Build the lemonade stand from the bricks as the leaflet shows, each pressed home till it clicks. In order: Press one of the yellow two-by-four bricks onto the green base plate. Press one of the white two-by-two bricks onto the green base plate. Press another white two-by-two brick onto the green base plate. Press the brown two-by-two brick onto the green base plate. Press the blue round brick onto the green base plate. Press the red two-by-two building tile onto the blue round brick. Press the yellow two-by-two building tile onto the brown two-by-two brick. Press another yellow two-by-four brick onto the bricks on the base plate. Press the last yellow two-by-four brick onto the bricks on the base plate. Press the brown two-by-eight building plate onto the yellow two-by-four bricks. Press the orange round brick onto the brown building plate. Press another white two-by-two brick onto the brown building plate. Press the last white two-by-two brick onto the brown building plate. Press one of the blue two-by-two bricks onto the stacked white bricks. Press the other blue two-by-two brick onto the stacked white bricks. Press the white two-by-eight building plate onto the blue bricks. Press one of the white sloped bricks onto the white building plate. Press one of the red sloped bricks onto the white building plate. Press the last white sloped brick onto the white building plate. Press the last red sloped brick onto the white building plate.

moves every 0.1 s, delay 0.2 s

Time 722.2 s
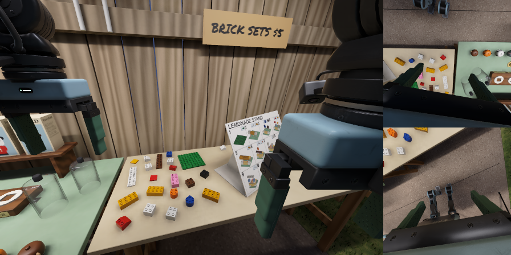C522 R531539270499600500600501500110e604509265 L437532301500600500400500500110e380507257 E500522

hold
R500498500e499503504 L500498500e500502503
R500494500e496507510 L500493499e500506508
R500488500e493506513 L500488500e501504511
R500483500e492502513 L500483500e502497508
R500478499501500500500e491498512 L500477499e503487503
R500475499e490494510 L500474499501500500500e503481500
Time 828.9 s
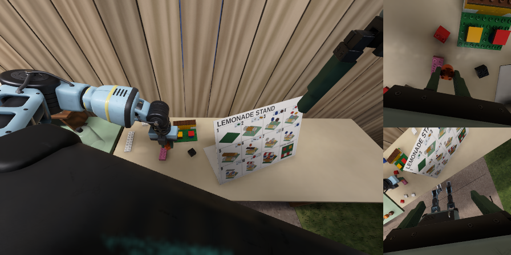C552 R551530279500600500594501466110e613513250 L468631328500600500600500496030e397548318 E520552

L523492548501496500500
L521493546501496500500
L518495541501496500500
L515498533501496500500
L510504522501497500500
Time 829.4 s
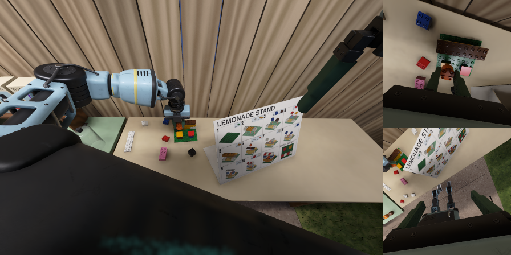C552 R551530279500600500594501466110e613513250 L480627354500600500600500504030e414548324 E520552

L506508513500498500500
L503507506
L500503502499500500500
hold
hold
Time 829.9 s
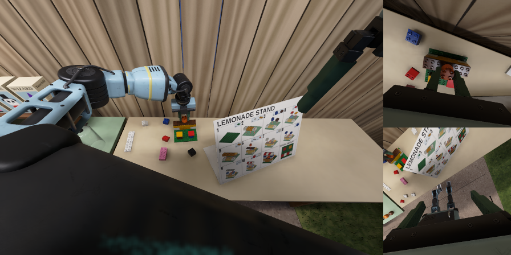C552 R551530279500600500594501466110e613513251 L485628365500600502600500510030e423550326 E520552

L499504499496501500500
L498506499495501501500
L498506499
L499505500
L499505500496501500500
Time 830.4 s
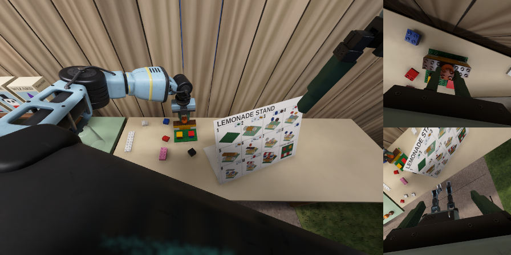C552 R551530279499600500594501466110e613513251 L485629365500600502600500510030e423551326 E520552

L499505500
L499506500
L499507500
L499508501
L498509500496501500500
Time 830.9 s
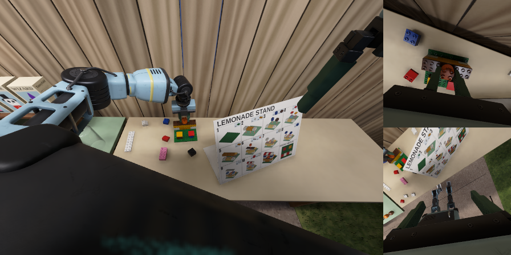C552 R551530279499600500594501466110e613513251 L485630365499600502600500510030e424551326 E520552

L498510500
hold
L498502500
L498497500
L499496501
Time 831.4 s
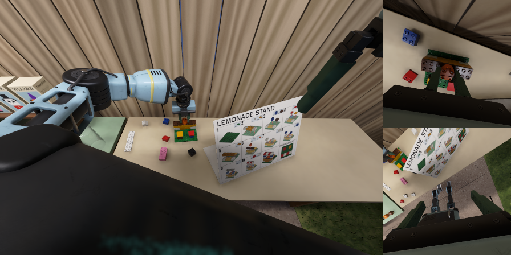C552 R551530279499600500594501466110e613513251 L485632365500600502600500509030e424552327 E520552

L499496501
hold
hold
L500500504
L500502503
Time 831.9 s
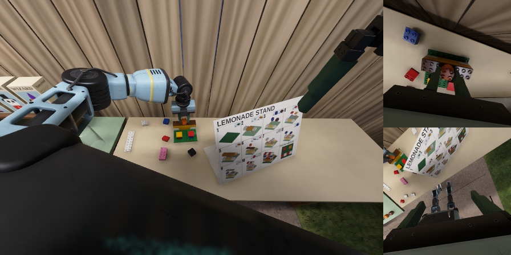C552 R551530279499600500594501466110e613512251 L485631364499600500600501509030e423552326 E520552

L499502502
hold
hold
hold
L499501501496500500513
hold
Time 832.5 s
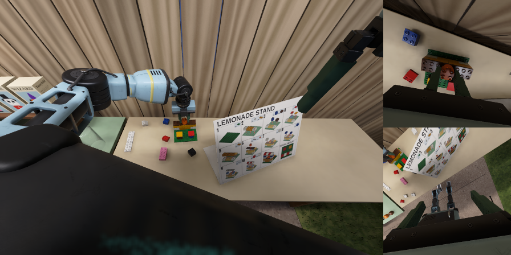C552 R551530279499600500594501466110e613513251 L485631365500600502600500509030e423552326 E520552

hold
hold
L499499501496501500507
L497489500
L493479497e492486500
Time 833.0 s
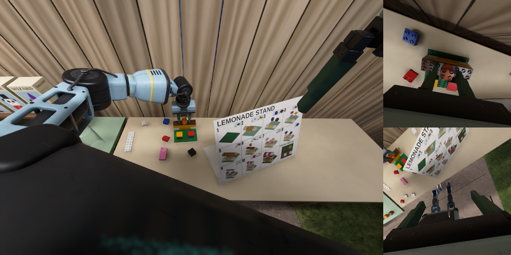C552 R551530279499600500594501466110e613513251 L485631365500600502600500509043e424552326 E520552

L480479487498502500500
L466488474498504500500
L458498466498505500500
L457497466499505499500
L457498465499505500500
